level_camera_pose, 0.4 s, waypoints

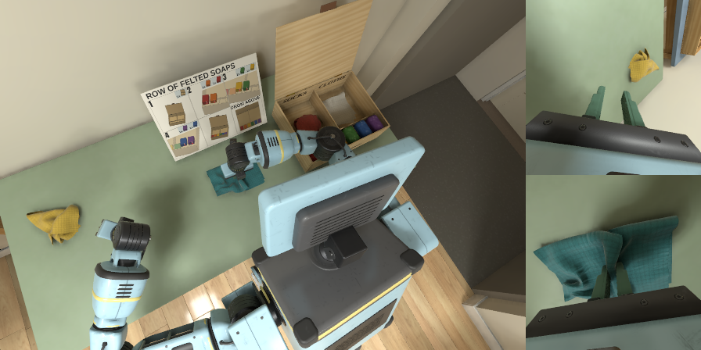R 1 1034 324, 0 100 0, 91 0 41, 12. L -375 892 83, -57 81 13, -78 -58 23, 30. Base. Camera 1868, 10 95 30, 99 -10 0
R500758331500600500591500541012 L406723271443581513422442523030 B500500500

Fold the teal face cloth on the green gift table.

R500758331501600500591499541006
